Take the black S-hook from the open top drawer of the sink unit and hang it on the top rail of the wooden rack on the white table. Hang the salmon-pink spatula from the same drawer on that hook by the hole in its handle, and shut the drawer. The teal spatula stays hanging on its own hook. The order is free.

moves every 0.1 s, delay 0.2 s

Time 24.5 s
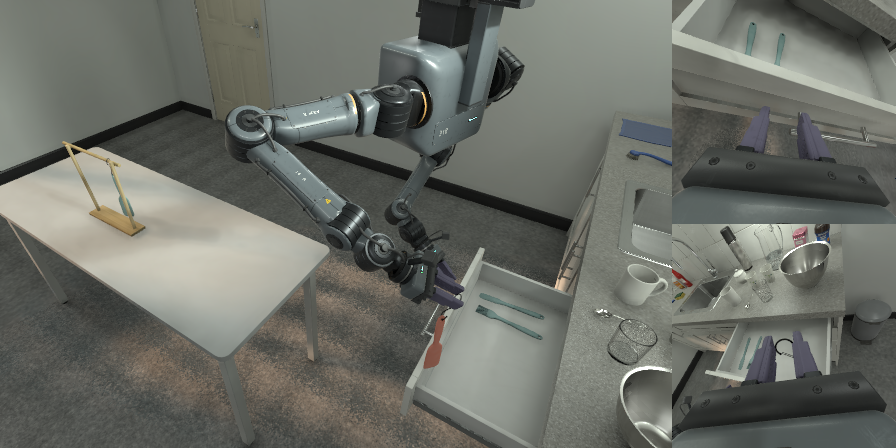C538 R569666393585550487475519405026e457594446 L600746482558557442443478421040e594672577

R460504468495502508500e497496505
R462504469495502508500e499498502
R465503472495502508500e501498500
R472503478496502506500e500498500
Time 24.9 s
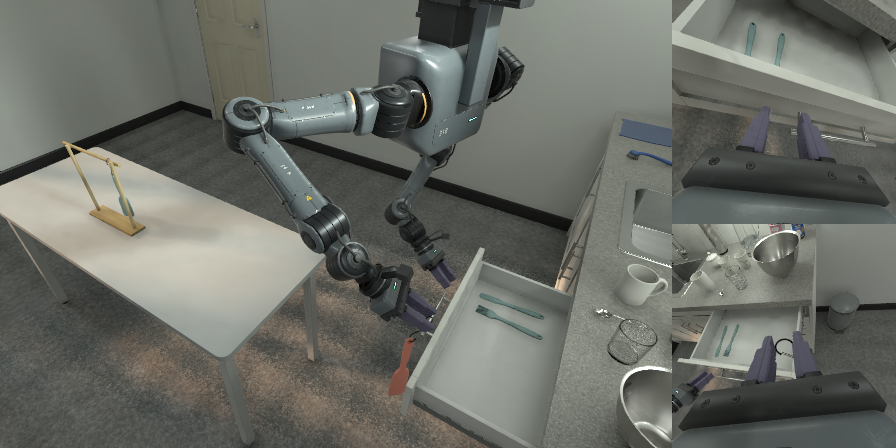C538 R550667379578560480469509405026e456591449 L600746482558557442443478421040e594672577

R481502485498502504500
R491501492
R498500498500500501500
hold
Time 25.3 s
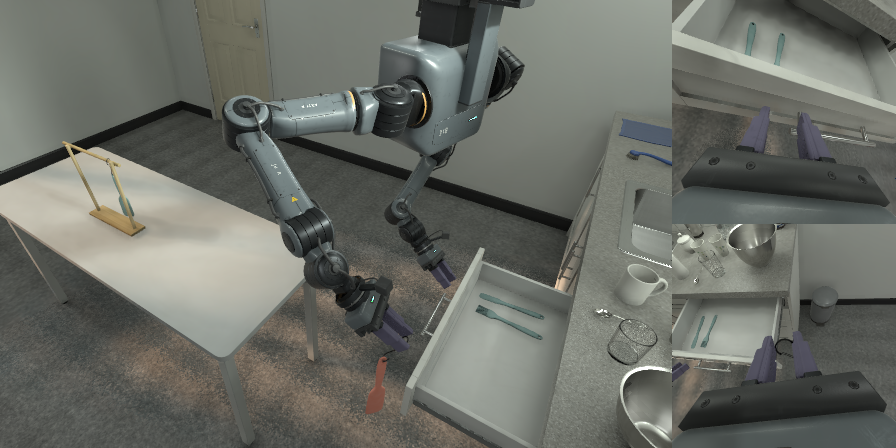C538 R538668369571565475466501406026e456591449 L600746482558557442443478421040e594672577

hold
hold
hold
hold
